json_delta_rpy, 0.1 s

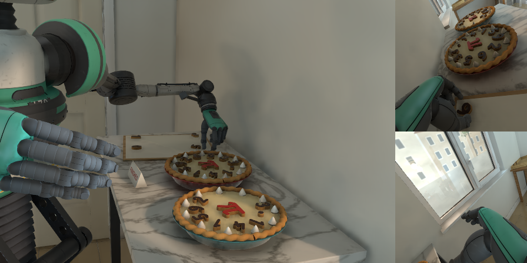R 420 -284 327, 35 85 -39, 93 -35 7, 96, tips 15 -12 123, 21 106 124, 4 106 125, -13 107 122, -28 104 102. L 260 658 32, -10 -12 -99, -81 59 1, 21, tips 15 -22 124, 16 -72 125, 6 -44 74, -10 -40 66, -21 -39 60. Base. Camera 704 -654 473, -34 90 -27, 93 36 3

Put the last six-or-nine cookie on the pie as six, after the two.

{"left": {"position": {"x": 0.2, "y": 0.0, "z": -1.9}, "grip": 0.22}}
